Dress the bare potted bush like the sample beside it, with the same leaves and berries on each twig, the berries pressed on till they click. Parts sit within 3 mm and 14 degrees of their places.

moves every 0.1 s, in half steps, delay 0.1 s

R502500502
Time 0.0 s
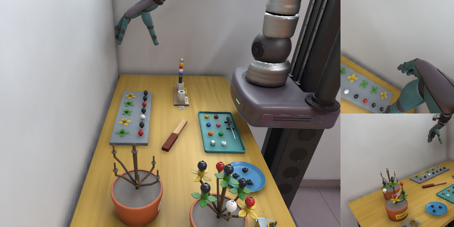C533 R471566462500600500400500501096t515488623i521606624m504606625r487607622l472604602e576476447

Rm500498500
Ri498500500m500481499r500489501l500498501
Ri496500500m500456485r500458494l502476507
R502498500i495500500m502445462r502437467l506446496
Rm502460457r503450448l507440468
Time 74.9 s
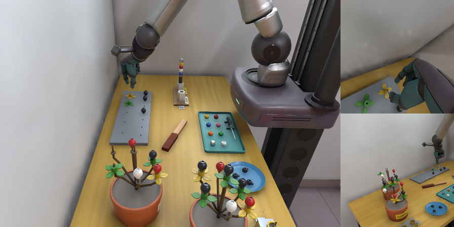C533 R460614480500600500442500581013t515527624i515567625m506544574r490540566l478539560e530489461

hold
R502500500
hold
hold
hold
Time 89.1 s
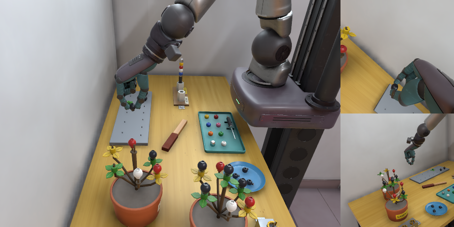C533 R473588397500600500401500483004t515534624i515561625m506545563r490542556l478542551e556479442

R498462374
R496464372
R496466372
R496468372
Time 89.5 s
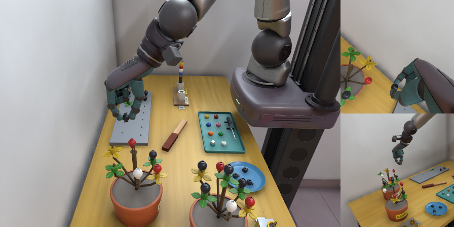C533 R472582375500600500401500483004t515534624i515561625m506545563r490542556l478542551e551481435

R498472374
R497482382
R499494396e460534443
R500514430
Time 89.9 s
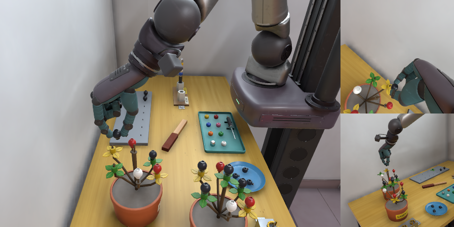C533 R471577353500600500401500483004t515534624i515561625m506545563r490542556l478542551e544485425

R499528464
R500526488
R502514498
R502504502
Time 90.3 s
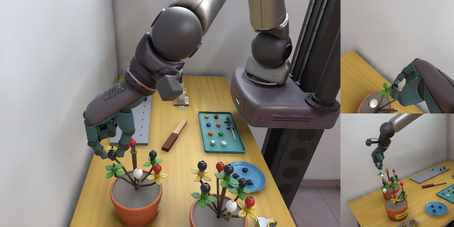C533 R470581343500600500401500483004t515534624i515561625m506545563r490542556l478542551e539489419

hold
hold
R504498502498500508500
R508500502496500516500
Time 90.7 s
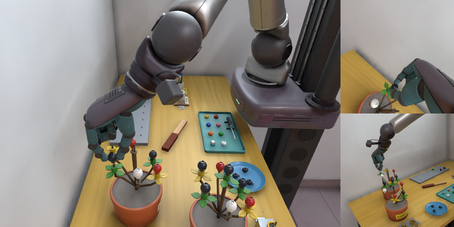C533 R470581343500600500401500483004t515534624i515561625m506545563r490542556l478542551e539490419

R512500502495500524500
R512502502495500524500
hold
R504502502498500508500
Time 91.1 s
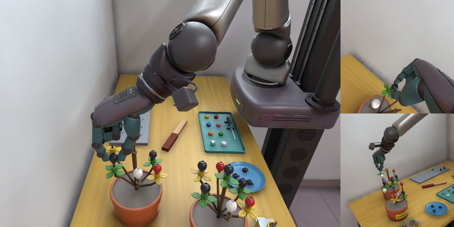C533 R471582343488599497402487483004t515534624i515561625m506545563r490542556l478542551e544488417

R502506502
R502512504
R502510502
hold
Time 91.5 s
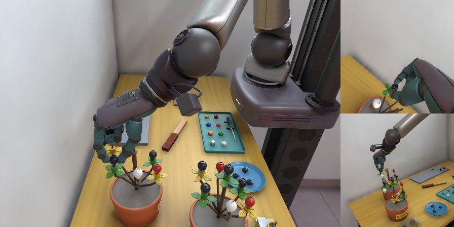C533 R471583343486599497403485483004t515534624i515561625m506545563r490542556l478542551e545488416

hold
hold
R502502502t502519494i503482494
R502504502t503529487i505472487m500500501
R502508502t505535483i507467482
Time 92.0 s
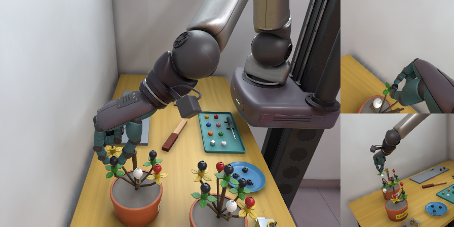C533 R471584343486599497403485483004t515534624i515561625m506545563r490542556l478542551e545488416

R502512502t505535483i507466482
R502516502m500500499
R502518502
hold
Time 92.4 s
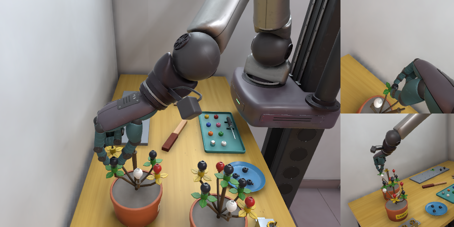C533 R471584343485599497403485483002t515535624i516560625m506545563r490542556l478542551e545488415

hold
hold
R500502502
R500492502
R500490502
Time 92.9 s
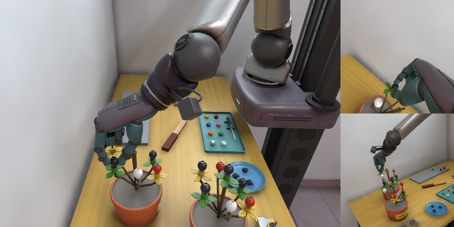C533 R471584343485599497403485483002t514535624i516560625m506545563r490542556l478542551e545489415

hold
hold
hold
hold
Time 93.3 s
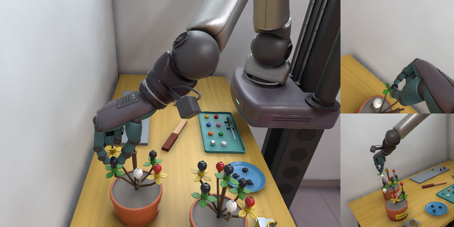C533 R471584343486599497403485483003t514535624i516560625m506545563r490542556l478542551e545488416

R502496502t503519493i503482493
R502494502t500501500i500500501
R504476502t500498500i500502500
R504454506t500496500i500504500
R503434530500502500500t501491499i500508499m500500502r500499502l500499501
R502432560502502498500t500492500i499505500m500497504r501497503l500500503
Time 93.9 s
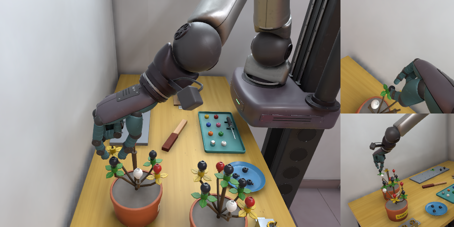C533 R471579344485599497403485483008t514532624i516564625m506545563r490542556l478542551e546487417

R503448596t500495500m500499507r500499506l500499504
R505472618500502496500t500499500m500500506r500499504
R506494632500502496500m500500504l501498504
R506506634500502496500m500500502r500500502
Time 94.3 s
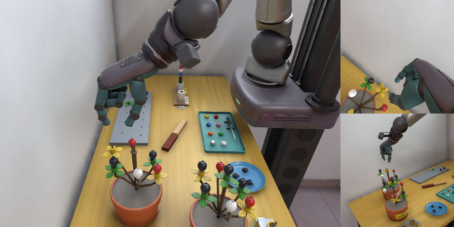C533 R472571360487599497402486484015t515525624i515568625m507543570r490540562l478540555e552482428

R506514634502502496500m500500502r500500502l501499503
R506520636502504496500m500500502r500500502
R504526634500504494500m500500502r500500502l500500502
R506528634500504494500m500500502r500500502l500500501
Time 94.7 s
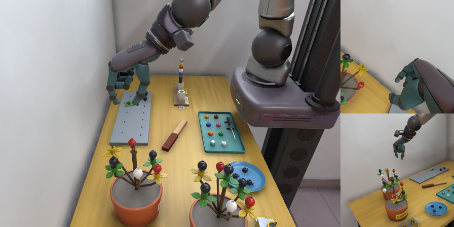C533 R472574383489599498402489486015t515526624i515568625m507543572r490540564l479539559e560478439

R504530634
R506534632502502496500m500501502
R504536632502502494500
R504538630500504494500
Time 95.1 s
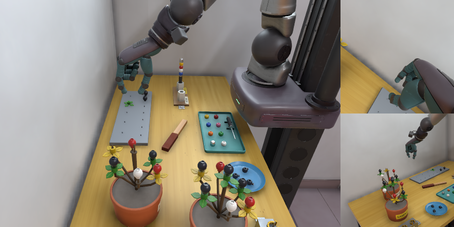C533 R473580405492600499401492487015t515526624i515568625m507543574r490540566l479539560e566477445

R504540628500504496500
R504540624500504496500
R505536612
R503532598502502496500
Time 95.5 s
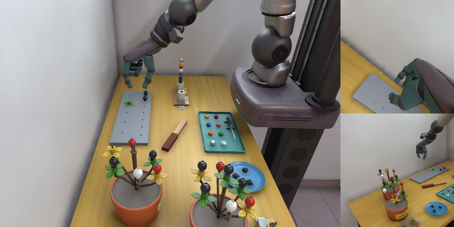C533 R474587427495600499401495489015t515526624i515568625m507544574r490540566l479539560e567476448

R503532588
R502532584
R504532584500502498500
R504532584500502498500
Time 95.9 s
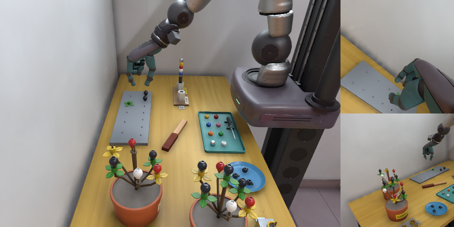C533 R474593442497600499401497490015t515526624i515568625m507544574r490540566l479539560e563477454

R503540590500502496500
R503550602
R505562608500502496500
R505568606
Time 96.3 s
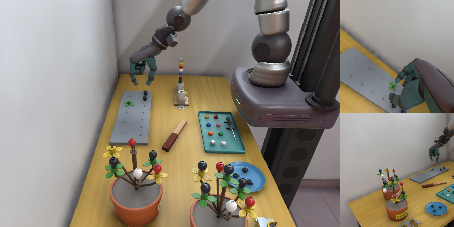C533 R474600457499600499400499491015t515526624i515568625m507544574r490540566l479539560e558480467

R504570584502502498500e462542585
R504568558e458540567
R505554532e465530541
R504530514
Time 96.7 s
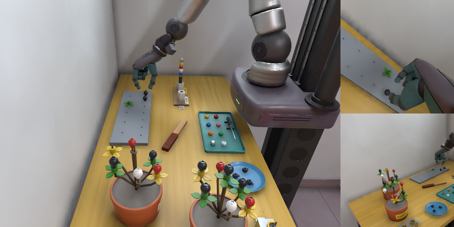C533 R475612471500600500400500492015t515526624i515568625m507544574r490540566l479539560e552487483

hold
hold
hold
hold
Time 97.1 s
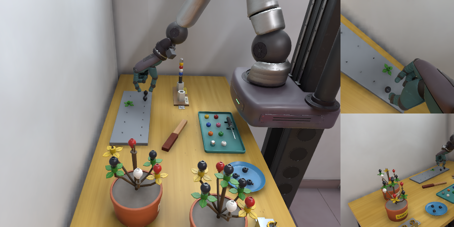C533 R475615472500600500400500492015t515526624i515568625m507544574r490540566l479539560e549489486

hold
R500498498
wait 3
R502520500
R502540500
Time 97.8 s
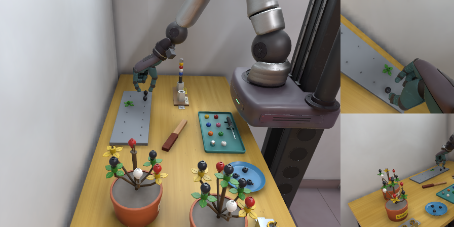C533 R475615472500600500400500492015t515526624i515568625m507544574r490540566l479539560e549489486

R502548500
R502540500
R502524500
hold
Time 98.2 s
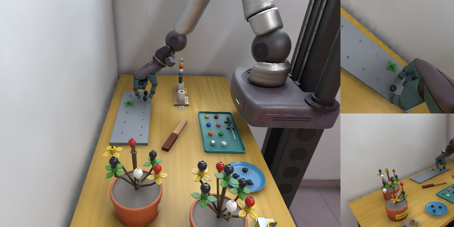C533 R475622472500600500400500492015t515526624i515568625m507544574r490540566l479539560e543492489

hold
hold
Rt500505500i500495500
hold
Ri501494500
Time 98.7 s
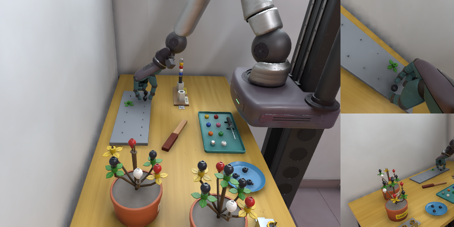C533 R475623472500600500400500492012t515528624i515565626m507544574r490540566l479539560e542493489

Rt500504500i501494500
Ri501494500
Rt500499500i500498500
Rt501505499i501494498m500500499l500500499
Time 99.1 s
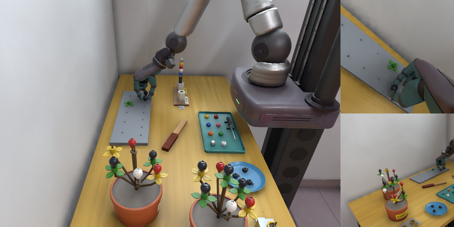C533 R475623472500600500400500492006t515531625i516560626m507544575r490540566l479539560e542493489

Rt501511497i501489496m500500497r500500497l501500497
R502498500t501515496i502486495
R502490500t501514495m500500497r500500497l501501497
R502478498t501515495i502486495m500500497r500500497l501500498
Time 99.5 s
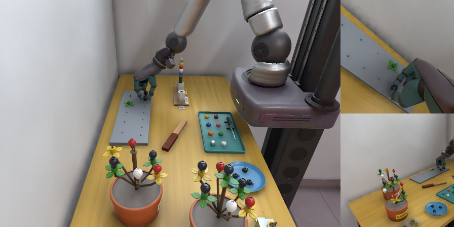C533 R475623472500600500400500492005t515532624i516559625m507544572r490540563l479539557e542493489

R502458492m500500497l500500498
R501440482m500500497r500500497l500500498
R499426456500498500500
R498422430m500500497r500501497l500501498
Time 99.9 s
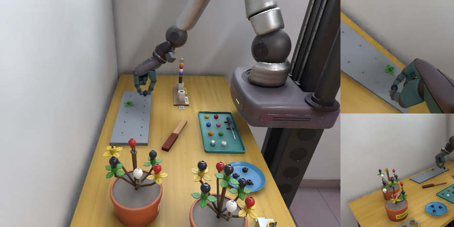C533 R475616470500600500400500492005t515532624i516559625m507544568r490540560l479540554e546490485

R497424404500496500500
R495430392500496500500m500500497r500501498l500501498
R495438390498494500500
R495446392m500500497r500501499l500501499
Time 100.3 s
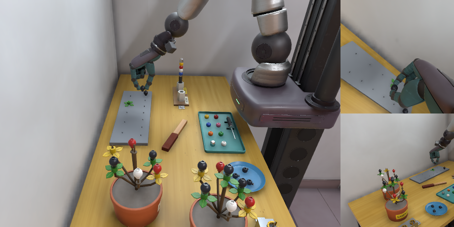C533 R474603454500600500401500490005t515532624i516559625m507544565r490541557l478541552e553481469

R495452398498494500500
R495456400
R495460398500494500500m500501499r499501499e524492439
R495460390500494500500e522496447
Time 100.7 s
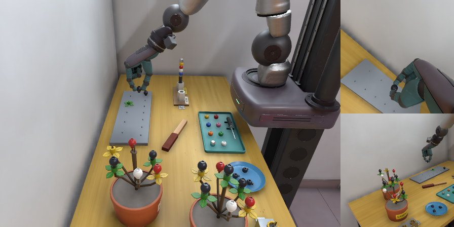C533 R473595437500600500401500487005t515532624i516559625m507544563r490542557l478542551e558478453

R495458384500494502500e517498454
R496458378500494502500e513498460
R494458374500494500500
R494460372500494500500
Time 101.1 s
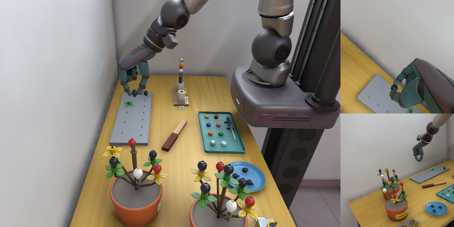C533 R471588417500600500401500483005t515532624i516559625m507545562r490542556l478542551e561477445

R494462372498494500500
R496464372498494500500
R496464372498494500500
R496468372500494500500
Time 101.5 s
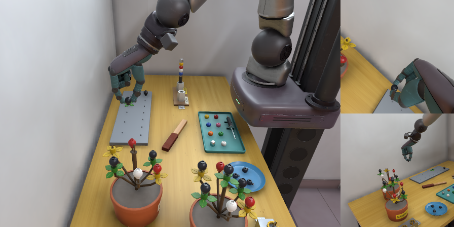C533 R470582394500600500402500479005t515532624i516559625m507545562r490542556l478542551e559478439

R494470372
R494472372500496502500
R496476374498494502500
R497484384
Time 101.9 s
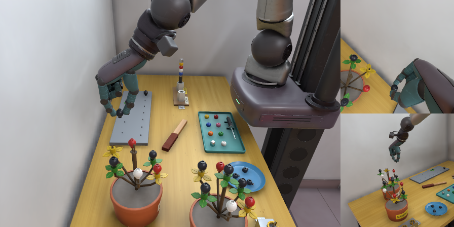C533 R469577372500600500403500477005t515532624i516559625m507545562r490542556l478542551e555480431

R497494398498496500500
R498514432
R499530464
R500528488
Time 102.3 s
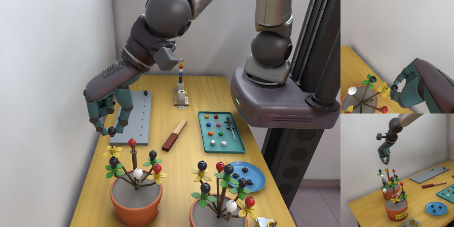C533 R468577355500600500403500475005t515532624i516559625m507545562r490542556l478542551e550484422

hold
hold
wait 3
R504498504
hold
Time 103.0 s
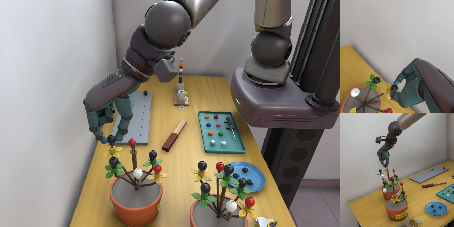C533 R468580355500600500403500475005t515532624i516559625m507545562r490542556l478542551e549485420

hold
R502498504
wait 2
R500500502502500498500
R500502504
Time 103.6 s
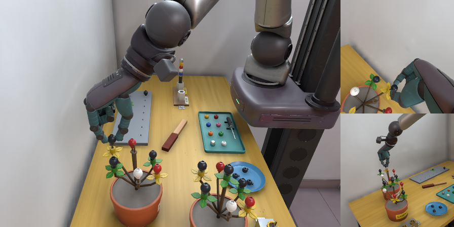C533 R468580355500600500403500475005t515532624i516559625m507545562r490542556l478542551e549485420

R500508504
R502514504
R502512502
hold
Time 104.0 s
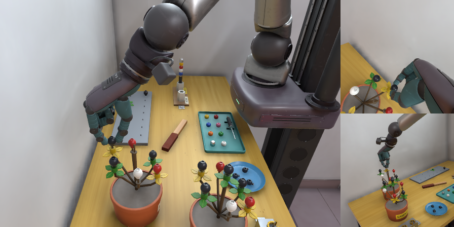C533 R468582355501600500403501475005t515532624i516559625m507545562r490542556l478542551e548486420

hold
hold
R502502502t501518494i503482493m499500501r500501500
R502506502t503529488i505472486
R502508502t504534484i507466482
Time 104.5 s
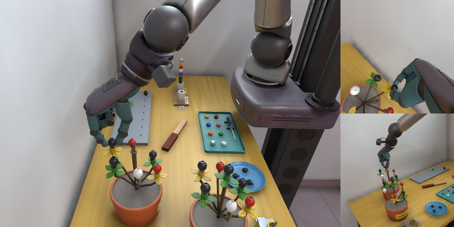C533 R467583355501600500403501475005t515532624i516559625m507545562r490542556l478542551e548486419

R502512502t504535484
R502516502
R502518504t505534484
hold
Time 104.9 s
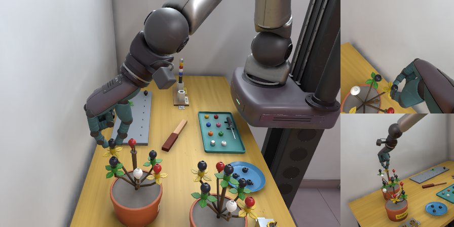C533 R467583355500600500403500475004t514532624i516558625m506545563r490543556l478542551e548486418

R502516504
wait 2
R502502504
R502492504
R502490504
hold
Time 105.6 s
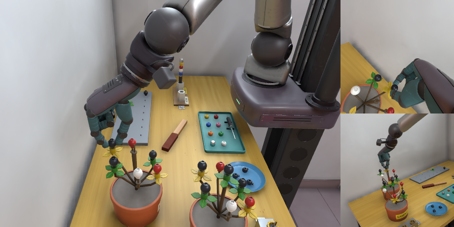C533 R468583355501600500403501475004t514533624i516558625m506545563r490543556l478542551e548486419

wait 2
R502496502t503518494i503482493
R500494502t500499500i500499500
R502476502t500498500i500502500
R502456508t500496500i500504500
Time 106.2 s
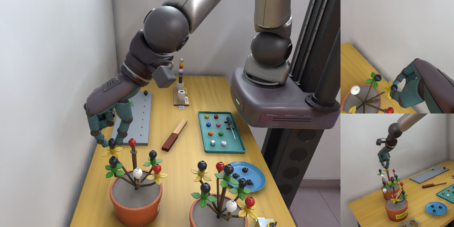C533 R468583355501600501403501475005t515532624i516559626m506545563r490543556l478542551e548486419

R501454540t500495500i499507500m500500502r500499502l500499501
R496468580t500496500i499506500m500499506r500498504l500498504
R493492614m500499504r500499503l500499503
R492508628m500498505r500499506l501499505
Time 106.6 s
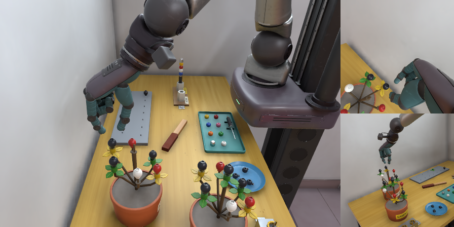C533 R467576361501600500403501475013t515527624i516565626m506545566r490542558l478540553e550483424

R494520634m500499504l501499504
R494524634500498500500t500500501m500499504r500499505l501499504
R494528636r500500502
R492530636m500500502r500500502
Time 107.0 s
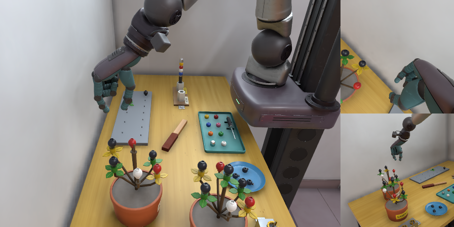C533 R465579383501600500403501474013t515527624i515567626m506543571r490540564l479539558e554480435

R492534636r500500501
R492534634m500501502
R492536632
R492538632
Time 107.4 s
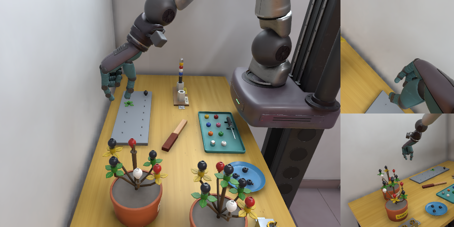C533 R464584406501600500404501474013t515527625i515567626m506543573r490540566l479539559e554479443

R494540632500498502500
R494544634
R494546634
R492548632
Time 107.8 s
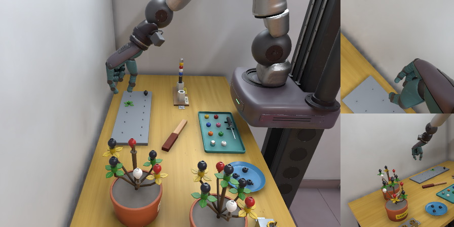C533 R462592428500600500404500473013t515527625i515567626m506543574r490540566l479539559e551480454

R492552630
R492558626
R495564616
R495570602
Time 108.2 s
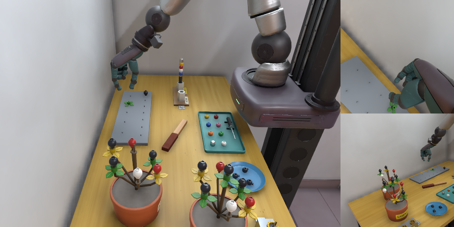C533 R461601450500600500404500473013t515527625i515567626m506543574r490540566l479539559e546485473

R498570574
R501566546
R501544522
R502522508
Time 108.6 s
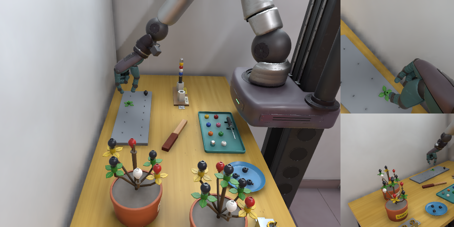C533 R460613464500600500404500473013t515527625i515567626m506543574r490540566l479539559e540493488

hold
hold
R502500500
hold
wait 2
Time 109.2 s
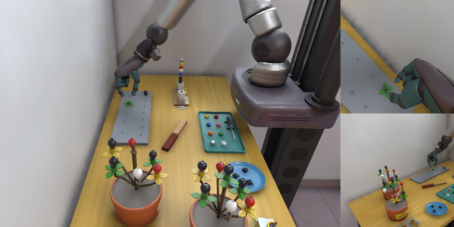C533 R460616465500600500404500473013t515527625i515567626m506543574r490540566l479539559e539495490

hold
R502500498
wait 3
R502518500
R502538500
R502546500
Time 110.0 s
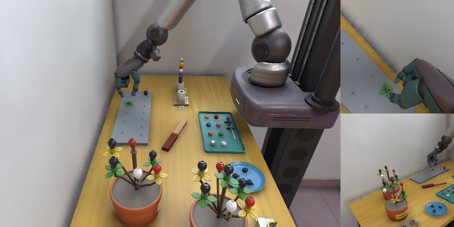C533 R460616465500600500404500473013t515527625i515567626m506543574r490540566l479539559e538495490

R500540500
R502524500
hold
hold
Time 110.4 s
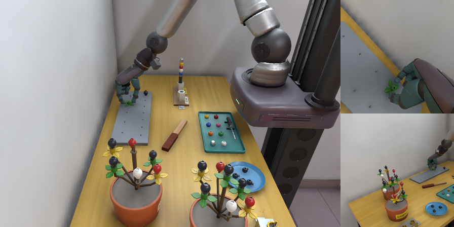C533 R460624465500600500404500473013t515527625i515567626m506543574r490540566l479539559e533500492

hold
Rt500506500i500494500
hold
Rt500506500i500493500
